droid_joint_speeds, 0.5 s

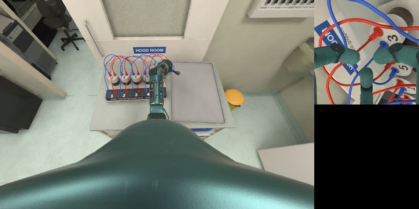R joints 0 27 80 -40 -50 -104, 708 -45 1048, 64 4 -77, -48 80 -36, 22, tips 0 -19 136, 17 10 136, -17 10 137. Torso joints 808. Base. Head 0 63. Camera 93 0 1683, 45 0 -89, 0 -100 0

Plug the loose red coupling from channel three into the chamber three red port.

[-0.03, 0.12, -0.49, -0.28, 0.24, 0.38, 0.85, 0.000, 0.000, 0.000, 0.000, 0.000, 0.000, 0.000, 0.000, 0.000, 0.000, 0.000, 0.000, 0.000, 0.00, 0.00]
